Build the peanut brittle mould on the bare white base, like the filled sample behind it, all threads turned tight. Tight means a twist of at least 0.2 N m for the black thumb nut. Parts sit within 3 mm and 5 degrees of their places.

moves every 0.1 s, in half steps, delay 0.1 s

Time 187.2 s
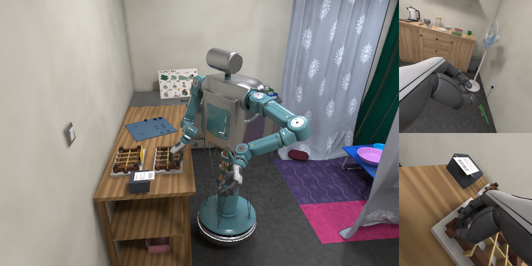C528 R454740605500600499405500468017t514530624i525562625m506562625e469710684 L514701488424557469462500593013t515467624i521439625m504439625e606645529

hold
Rt503512497i498494498m500494498
Rt500501500i500499500m500499500
Rt500499500i500501500m500501500
Rt500499500i500502500m500502500
Rt501498500i500502500
Rt501498500i500502500m500502500
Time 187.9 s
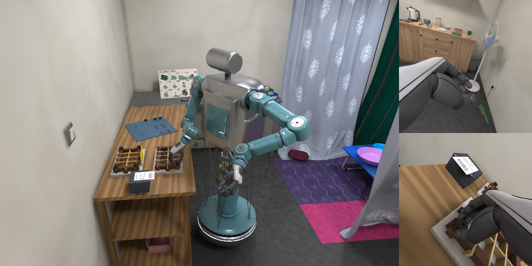C528 R455740605500600500405500469021t513528624i525564626m506565626e470710683 L514701488424557469462500593013t515467624i521439625m504439625e606645529

Rt501495500i500505500m500505500
Rt501497500m500505499
hold
Ri499501500m500501500
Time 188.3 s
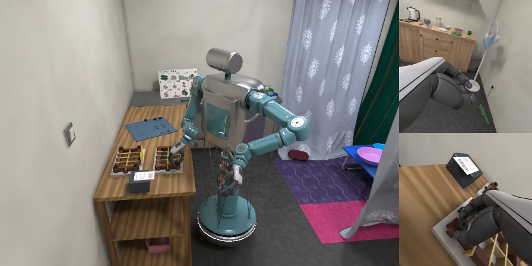C528 R455740604500600500405500468030t514524625i525569626m506569625e470710683 L514701488424557469462500593013t515467624i521439625m504439625e606645529

hold
R500500500500498500500
R500500500500490500500
R500500500500476500500
R500500500500454500500
